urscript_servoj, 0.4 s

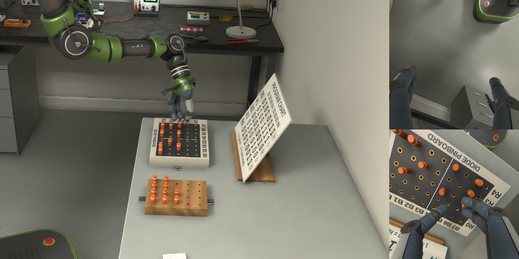R joints -8 16 67 -40 -82 -88, 568 -219 85, 0 0 -100, -21 98 0, 24, tips 0 -19 146, 12 22 148, -12 21 147. L joints 41 33 51 -27 -113 -45, 442 595 137, 0 0 -100, -100 0 0, 126, tips 0 75 145, 12 -74 147, -12 -74 147. Torso joints 845. Base. Camera -86 -1660 895, 39 79 -47, 91 -41 5
servoj([-0.1454, 0.2788, 1.1750, -0.7025, -1.4388, -1.5409]) # right
rq_move(207) # right
set_thumb([0.000, -0.019, 0.146]) # right
set_index([0.012, 0.022, 0.148]) # right
set_middle([-0.012, 0.021, 0.147]) # right
servoj([0.7136, 0.5679, 0.8835, -0.4734, -1.9730, -0.7838]) # left
rq_move(0) # left
set_thumb([0.000, 0.075, 0.145]) # left
set_index([0.012, -0.074, 0.147]) # left
set_middle([-0.012, -0.074, 0.147]) # left
set_torso([0.845])
set_base([0.000, 0.000, 0.0000])

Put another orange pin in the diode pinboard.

servoj([0.0808, 0.1261, 1.4001, -0.6830, -1.3519, -1.7647]) # right
rq_move(215) # right
set_index([0.012, 0.018, 0.147]) # right
set_middle([-0.012, 0.017, 0.146]) # right
servoj([0.7133, 0.5709, 0.8767, -0.4728, -1.9700, -0.7819]) # left
set_base([0.000, 0.000, -0.0003])
